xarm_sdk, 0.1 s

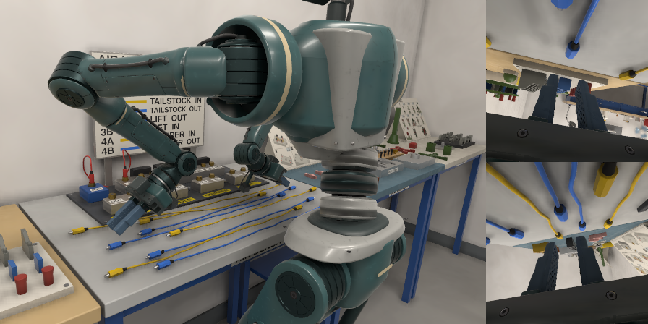R 312 -231 53, 0 -83 -56, 100 1 -1, 23. L 309 335 54, -1 81 -58, -100 -1 -1, 23. Base. Camera -397 653 408, 69 -68 -25, -69 -72 6
right.set_servo_cartesian([311.9, -230.9, 52.8, -178.5, 56.1, 91.7])
right.set_gripper_position(181)
left.set_servo_cartesian([309.0, 335.1, 54.4, -179.3, 54.2, -88.8])
left.set_gripper_position(174)
base.move(0.0, 0.0, 0.0)

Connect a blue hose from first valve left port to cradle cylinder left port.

right.set_servo_cartesian([311.9, -230.9, 49.8, -178.6, 56.1, 91.6])
right.set_gripper_position(127)
left.set_servo_cartesian([309.4, 334.8, 51.4, -179.3, 54.2, -88.8])
base.move(-0.1, 0.0, 0.0)
